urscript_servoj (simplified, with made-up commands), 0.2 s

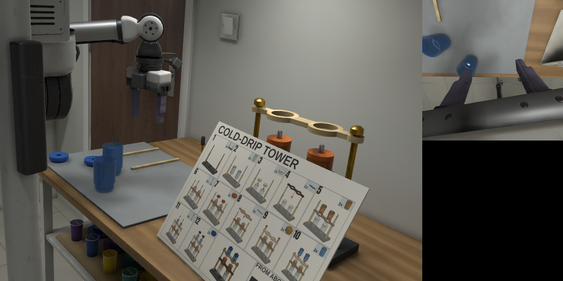R joints -77 95 78 122 80 98 133, 629 109 231, 1 0 -100, 2 -100 0, 75. Torso joints 682. Base. Camera -218 -710 548, 77 56 -30, 60 -79 8
servoj([-1.3395, 1.6567, 1.3593, 2.1209, 1.3915, 1.7025, 2.3193])
rq_move(81)
set_torso([0.682])
set_base([0.000, 0.000, 0.0000])

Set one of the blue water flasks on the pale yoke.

servoj([-1.4822, 1.6094, 1.3997, 2.1671, 1.4472, 1.6881, 2.3989])
